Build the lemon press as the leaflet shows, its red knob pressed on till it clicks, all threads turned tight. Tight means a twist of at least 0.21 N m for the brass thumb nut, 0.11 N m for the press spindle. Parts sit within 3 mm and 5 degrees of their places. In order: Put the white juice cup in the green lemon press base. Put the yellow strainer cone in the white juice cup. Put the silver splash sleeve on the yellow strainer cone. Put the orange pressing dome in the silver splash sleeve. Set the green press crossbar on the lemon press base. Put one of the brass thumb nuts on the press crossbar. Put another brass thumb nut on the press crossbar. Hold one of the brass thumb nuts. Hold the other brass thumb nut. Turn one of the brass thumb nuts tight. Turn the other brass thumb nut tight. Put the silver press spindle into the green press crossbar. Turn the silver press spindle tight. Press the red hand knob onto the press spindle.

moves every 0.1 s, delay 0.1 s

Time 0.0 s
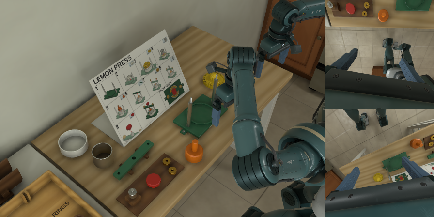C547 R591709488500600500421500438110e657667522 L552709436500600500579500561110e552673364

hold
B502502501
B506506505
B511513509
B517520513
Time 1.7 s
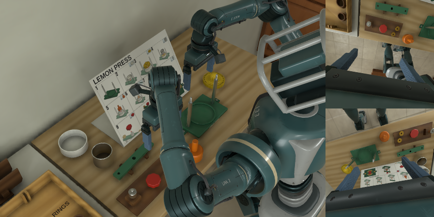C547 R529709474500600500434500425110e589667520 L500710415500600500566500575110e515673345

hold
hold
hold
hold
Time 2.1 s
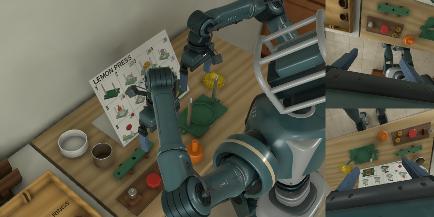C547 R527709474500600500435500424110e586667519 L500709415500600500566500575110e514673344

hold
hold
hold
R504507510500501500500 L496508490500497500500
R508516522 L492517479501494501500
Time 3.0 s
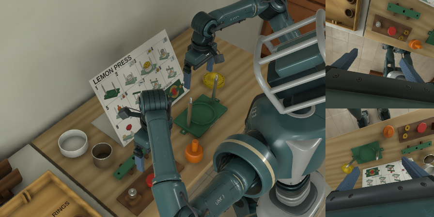C547 R531717484500600500433500426110e592672530 L495717404499600501559500581110e511691334

R507513518500501500500 L490516486499496501500e498527494
R507512518 L491515486499496501500
R508514521500502499488 L488518486500494502485e527487485
R511521530 L477528492500492502500e523480490
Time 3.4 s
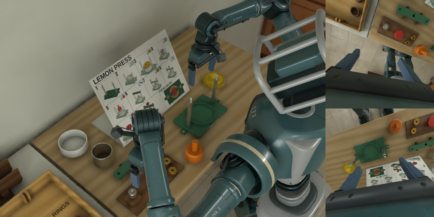C547 R535724495500600500432500427098e598676537 L490726396497600502551500586100e511704330

R514527539501502500484 L467536500500491502478
R516530543500503500500 L462537509500490502500
R516529542500503500484e529517518 L461535516501489502477
R515529542500503500500 L462534521501489503500
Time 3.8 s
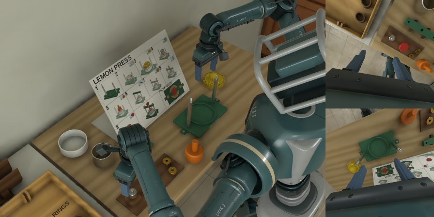C547 R541735511500600500429500430073e608683545 L477740395494600502539501592069e514701329

R516529542500502500496 L462532525501489503477
R516529542500502500500 L462528529501489503500
R515529542501503500500 L463526533501489502491
R515529542501503500500 L465524536500489502500e471545547
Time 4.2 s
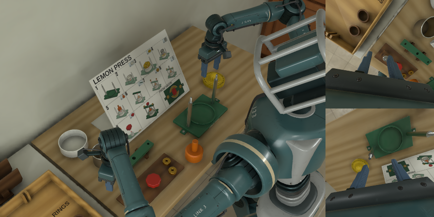C547 R548748529500600499427499432060e620692552 L461754405491600502523500597037e498721340

R515530543500503500500 L466522538500489503500e476524544
R515530543500503500500e518514504 L466518540500489503500e479512543
R515530541 L466516541500489503500
R514531539501502500500 L467515542500489503500
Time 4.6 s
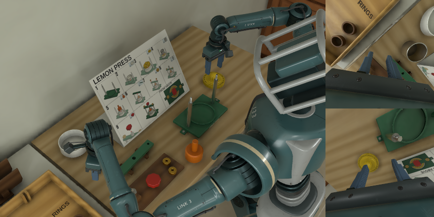C547 R554761548500600499423499436060e629700555 L445763421488599500507501600035e487734359

R513532535501503499500 L469515543501489503500
R509528525 L469515544501489503500
R505521514500501500500 L469516543500489503500
R502511506 L470518542500489503500
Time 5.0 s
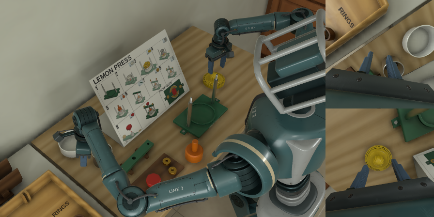C547 R559773561501600500422500438060e633706556 L433769437485599498493501600035e481738381

R501503502 L474519538500490503500
L481519528500492502500
L488516518500494501500
L495509509
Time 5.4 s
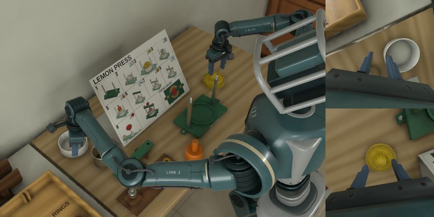C547 R560777564500600500421500438060e633707556 L420777454482598494477501597035e481736403

hold
hold
hold
hold
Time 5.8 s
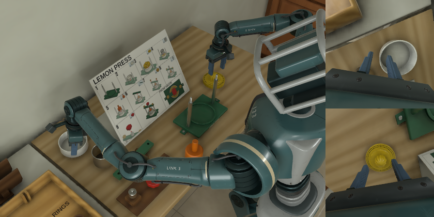C547 R560777564500600500421500438060e633707556 L418779457481598494474501597035e481736406

L499507502500499500500
L499514503500498500500
L499519502
L500519500
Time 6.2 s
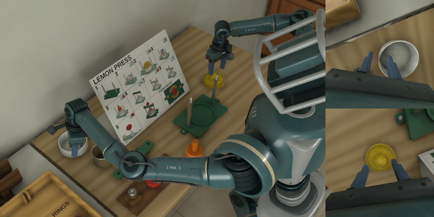C547 R560777564500600500421500438060e633707556 L418782457482598494473501596035e482736408

L501517500
L500512500500500501465
L500506500500501500500
L500502500500502500500
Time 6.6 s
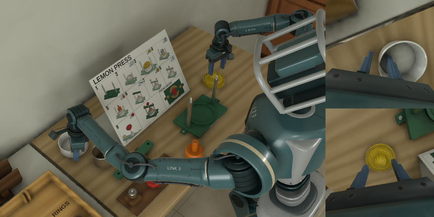C547 R560777564500600500421500438060e633707556 L418789458481598494472501596035e482739408

hold
hold
hold
hold
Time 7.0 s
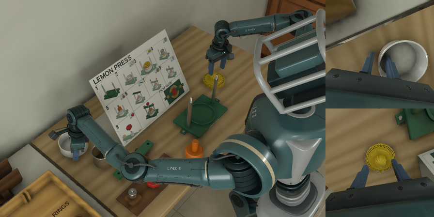C547 R560777564500600500421500438060e633707556 L418790458481598494474501597025e482739408

hold
hold
hold
L500495500
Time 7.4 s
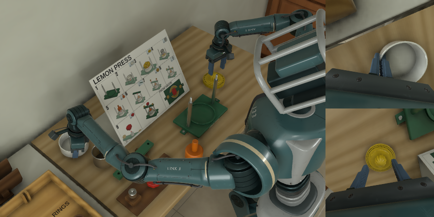C547 R560777564500600500421500438060e633707556 L418790458481598494474501597004e482739408

L501487499
L506474496501501500500
L513465492
L521460487500501500500e496499474
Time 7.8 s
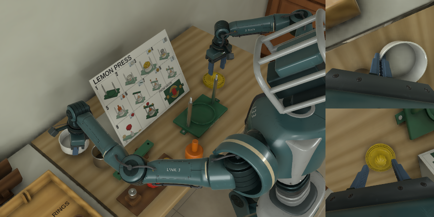C547 R560777564500600500421500438060e633707556 L420782456481598495475500597004e481738405

L527459484500501500500
R500500500 L530460483500501500500e497493468
L533461483501502499500e496483467
L538463490e496476472
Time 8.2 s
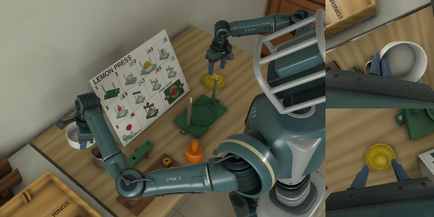C547 R560777564500600500421500438060e633707556 L432765449480598495477500597004e480736392

L541466499500501499500e497473480
L544471509500501499500e497474492
L545474517500502499500e497472501
L544478522e497471509
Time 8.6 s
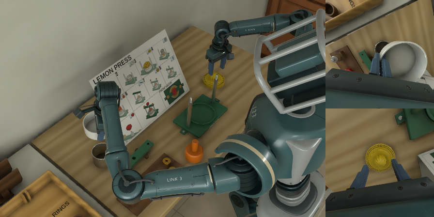C547 R560777564500600500421500438060e633707556 L450752450480598495479500598004e478726384

Re500500500 L544480527501501499500e498472515
L544483530501502499500e499472522
L543485531e501470523
L541487533501502499500e504466527
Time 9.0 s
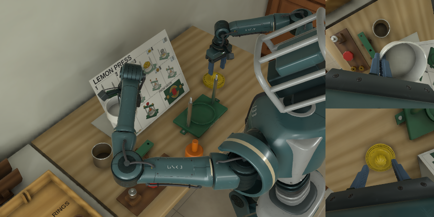C547 R560777564500600500421500438060e633707556 L469743461481598496482501598004e478713390

L540487534e507466529
L540487535501501500500e511463533
L540490535e513469535
L540491535501502500500e514481538
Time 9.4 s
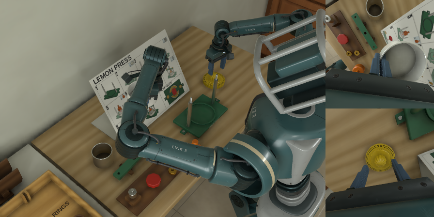C547 R560777564500600500421500438060e633707556 L486739476480598496484501599004e481698403

L540493535e515489539
L541495534500502500500
L542496533500502500500
L543501532501502500500
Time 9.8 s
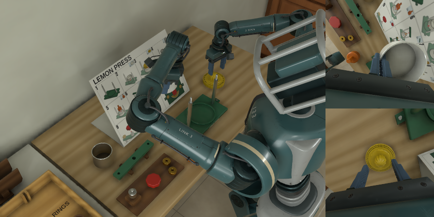C547 R560777564500600500421500438060e633707556 L504736491480598496486501599004e487692421

L543506530501502500500
L543514525
L543522519501502499500
L537532508
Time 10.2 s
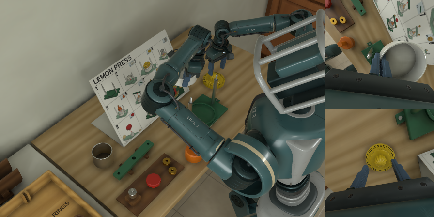C547 R560777564500600500421500438060e633707556 L523740503480598497488501599004e497692437

L531540498501502500500
L525544491
L520546487500502500500
L517548486500502499500
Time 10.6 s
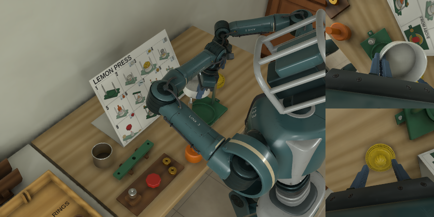C547 R560777564500600500421500438060e633707556 L536758502480598498491500600004e500699444

L516546488
L512537491500501500500
L507527495
L503514498
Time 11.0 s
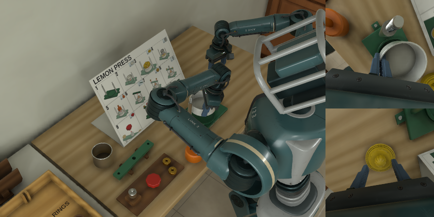C547 R560777564500600500421500438060e633707556 L542777497480598498493501600004e500708446

L501504499
hold
hold
R498508502500499500500 L497507502
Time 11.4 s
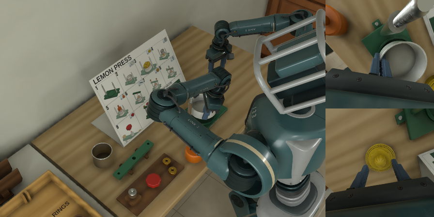C547 R560777564500600500421500438060e633707556 L542779497480598498493501600004e500710447

R496516504500498500500 L495515504
R497520503 L496516503
R499520501 L499512501
R500517500e497502500 L501509500501501500500
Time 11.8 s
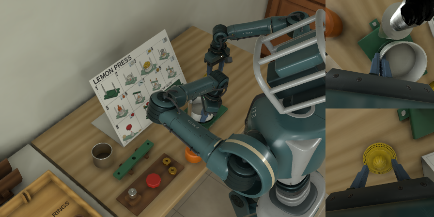C547 R559784565500600500422500437060e631710556 L541785498480598498493501600004e500713447

R500513500500500500460 L500508500e501500501
R500507500500501500460
R500503500500502500460
R500501500500502500460
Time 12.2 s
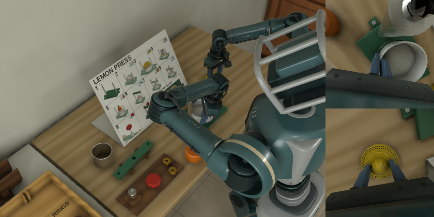C547 R559789565500600500422500438045e630710556 L541787498480598499494500600004e501714447

R499500500500501500460
hold
hold
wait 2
R500494500 L499503499499499499521
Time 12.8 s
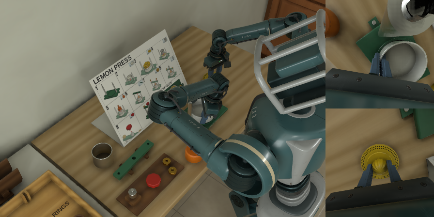C547 R559789565500600500421500439036e630711556 L541787498480598499494500600004e501714447

R499486499
R494475494500498500500 L500501500500500499500
R489466488500497500500 L500498500
R479464478500496500500 L500492500
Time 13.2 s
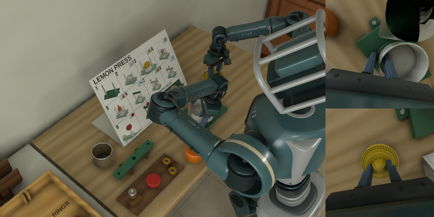C547 R558783564500600500422500438036e630709556 L541788498481598498493501600025e500714447

R471469469500496500500 L500485500
R467474464500496500500 L500477500
R467477462500496500500 L499472498
R467481460500496500500e465486491 L495468490500502500500
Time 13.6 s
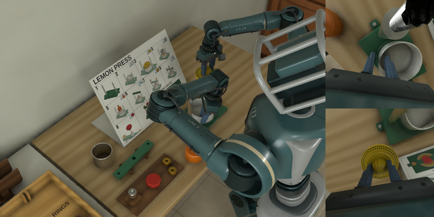C547 R546769552500600500426500433036e621703555 L541781498481598498493500600025e500711447

R469486457500496500500 L491468480500503498503
R479492453500496500500 L484472469500504497500
R492497450500496501500 L479478461500505497519
R507501450499496501500 L472483459500505498500
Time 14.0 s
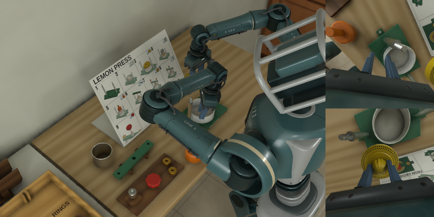C547 R535763535501600501429501429036e607698551 L538769492482598499497500600028e493703437

R517506453499496500500 L466487461499505498527
R517513466500497500500e498499499 L461490466499505498500
R511516480500498500500e497501499 L456492471499505498527
R505511492 L453494475499505497500
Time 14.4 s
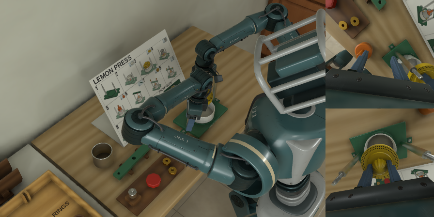C547 R539765515500600501434500425036e604697550 L525762475486599501505500600059e482702415

L452496478499505497525
L450498481500505498500
R500500500 L449500483500505499500
L448503484499505499500
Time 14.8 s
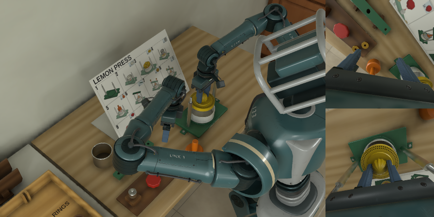C547 R541768511500600500434500425036e604698550 L502760463491600501513500599097e478705392

L448505486499505498500
L448507489499505498500e501506484
L448509492499505498500e501503490
L448512494499505498500
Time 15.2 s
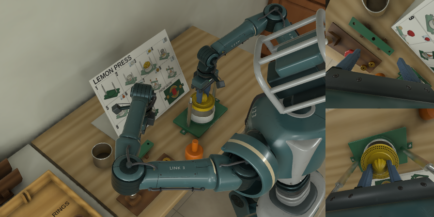C547 R541768511500600500434500425036e604697550 L479762457495600501521500598097e479708381

L449514495499505499500
L450516495499505499500
L454519496500505499500
L465520498500504499500
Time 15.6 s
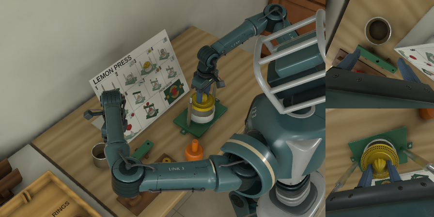C547 R541768511500600500434500424036e604698550 L459766455498600500527501596097e478711382

L478518499499503499500
L491511500
hold
hold
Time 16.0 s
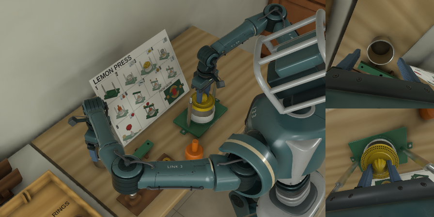C547 R541768511500600500434500425036e604698550 L446775454501600499532501595097e478714386

hold
hold
hold
R501508499 L499510501500499500500
R501516498 L499520502500498500500
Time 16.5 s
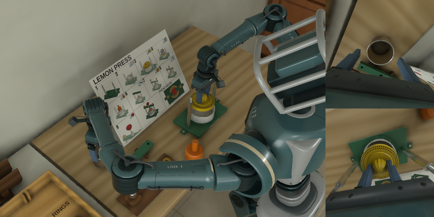C547 R541768511500600500434500425036e604698550 L446775454500600499532501595097e478714386

R500516498 L500522501
R500512499 L500517500500500500460
R501512500 L500510500501501500460
R500514500 L500504500501502500460
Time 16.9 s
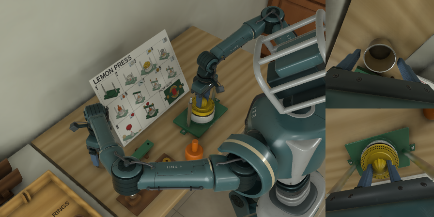C547 R541775511500600500434500425036e602701550 L446783454500600499530501595092e478718387

R500517500 L500500500500501500460
R500519500 L500499500500501500460
R500516500 L500499500500500500490
R500510500 L500499500500500500490
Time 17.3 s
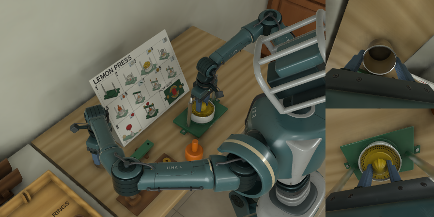C547 R541782511500600500434500425036e601705550 L446784454500600500532500595076e478718387

R500504500 L500499500500500500490
hold
hold
R501502500
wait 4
L501498500
hold
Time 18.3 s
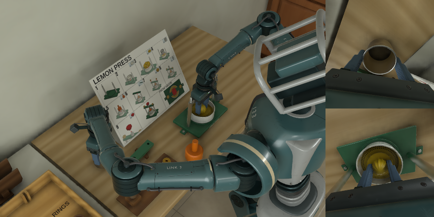C547 R541784511500600500434500424036e601706550 L446784454500600500532500595076e478718387

hold
L500499501
hold
R501502500500500500519 L500498500
L500493500
L501486501
